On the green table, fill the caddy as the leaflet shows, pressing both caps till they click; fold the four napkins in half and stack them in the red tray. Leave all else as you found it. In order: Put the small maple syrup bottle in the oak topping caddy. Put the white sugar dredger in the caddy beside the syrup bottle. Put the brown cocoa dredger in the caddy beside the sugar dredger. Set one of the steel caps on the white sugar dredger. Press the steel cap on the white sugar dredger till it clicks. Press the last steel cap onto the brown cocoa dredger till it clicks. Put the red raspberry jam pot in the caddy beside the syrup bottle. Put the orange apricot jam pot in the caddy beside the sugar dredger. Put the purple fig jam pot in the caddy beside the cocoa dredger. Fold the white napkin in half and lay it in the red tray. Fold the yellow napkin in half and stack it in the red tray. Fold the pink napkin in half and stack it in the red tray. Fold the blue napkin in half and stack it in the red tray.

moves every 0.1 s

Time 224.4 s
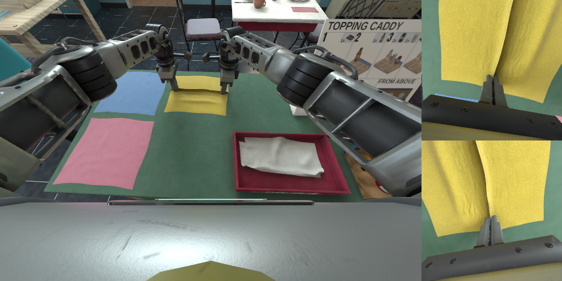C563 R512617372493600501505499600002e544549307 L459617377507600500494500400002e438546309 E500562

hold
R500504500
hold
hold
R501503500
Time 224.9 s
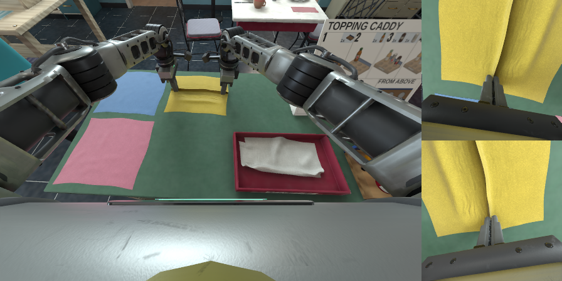C563 R512617372493600501505499600002e544549307 L459617377507600500494501400002e438546309 E500562

hold
hold
R500504500
hold
hold
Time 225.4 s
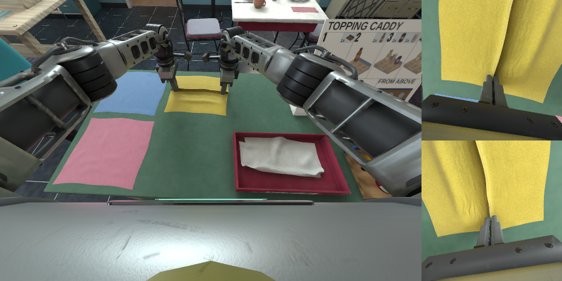C563 R512617372493600501505499600002e544549307 L459617377507600500494501400002e438546309 E500562

hold
R501503500
L500506500
hold
R500504500 L500505500
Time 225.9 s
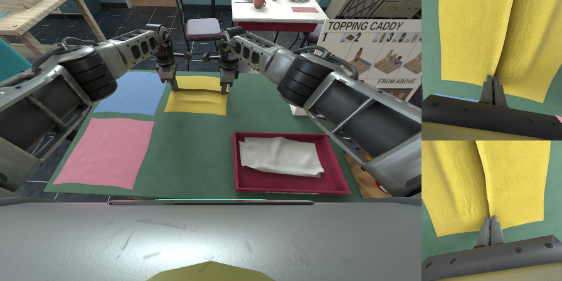C563 R512617372493600501505499600002e544549307 L459617377507600500494500400002e438546309 E500562

hold
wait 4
R501503500
hold
hold
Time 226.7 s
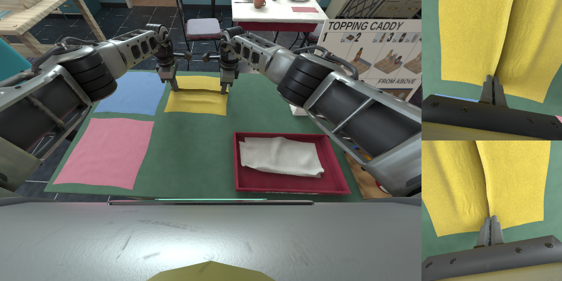C563 R512617372493600501505499600002e544549307 L459617377507600500494500400002e438546309 E500562

R500504500
hold
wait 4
R501503500
hold
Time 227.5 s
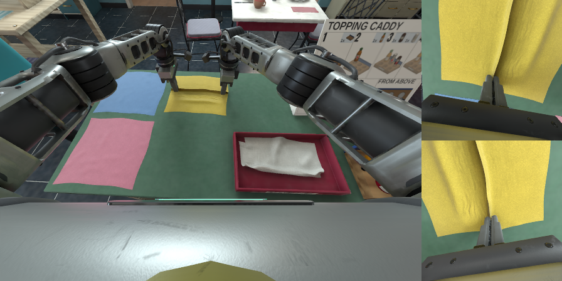C563 R512617372493600501505499600002e544549307 L459617377507600500494500400002e438546309 E500562

hold
R500504500
hold
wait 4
R501503500
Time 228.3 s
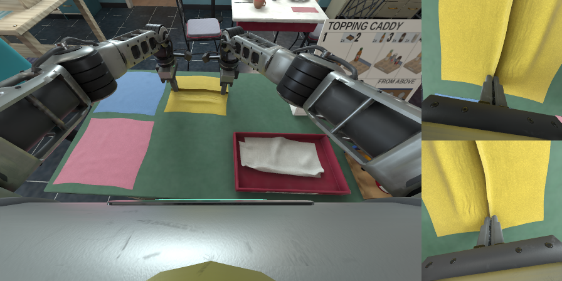C563 R512617372493600501505499600002e544549307 L459617377507600500494501400002e438546309 E500562

hold
hold
R500500500 L500502500
R500496500 L500497500
